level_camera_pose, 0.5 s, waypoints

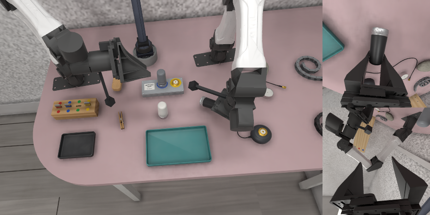R -82 492 407, 97 12 21, -25 55 80, 75. L 147 663 380, 5 97 22, 56 -21 80, 31. Camera 710, -6 87 50, 100 7 0
R480623352597512521475555580075 L537666345505597522556479580031

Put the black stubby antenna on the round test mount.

L541660341550587503541474588028
